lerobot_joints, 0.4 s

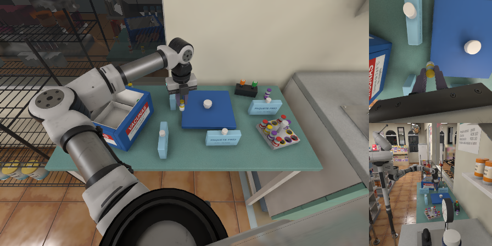R joints -35 95 88 103 84 91 112, 721 -143 112, 0 0 -100, 1 -100 0, 20. Torso joints 612. Base. Head -16 52. Camera 242 -20 597, 60 -17 -79, -27 -96 0
{"j1.pos": -35.2, "j2.pos": 95.2, "j3.pos": 87.8, "j4.pos": 103.0, "j5.pos": 84.4, "j6.pos": 90.7, "j7.pos": 111.6, "grip.pos": 18, "t1.pos": 611.8, "forward.pos": 0.0, "left.pos": 0.0, "turn_left.pos": 0.0, "pan.pos": -15.7, "tilt.pos": 51.8}

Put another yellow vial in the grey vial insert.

{"j1.pos": -24.0, "j2.pos": 97.2, "j3.pos": 87.5, "j4.pos": 107.3, "j5.pos": 82.3, "j6.pos": 90.2, "j7.pos": 80.0, "grip.pos": 11, "t1.pos": 612.6, "forward.pos": 0.0, "left.pos": 0.0, "turn_left.pos": 0.0, "pan.pos": -15.7, "tilt.pos": 51.8}
